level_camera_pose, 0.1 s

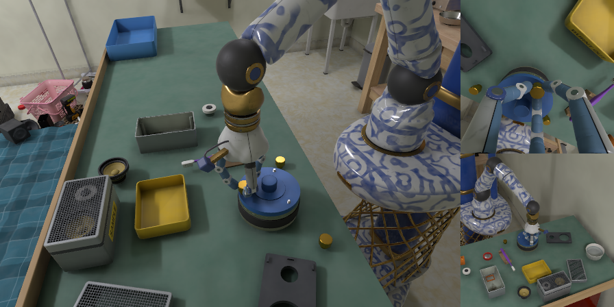R 8 443 421, 0 100 -1, -28 1 96, 20, tips 0 -18 146, 15 9 147, -16 8 146. Base. Camera 1413, -3 65 76, 100 4 0
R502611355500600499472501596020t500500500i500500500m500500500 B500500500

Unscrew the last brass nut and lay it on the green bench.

R502611355500600499429501571005t500512495i483489491m516492491
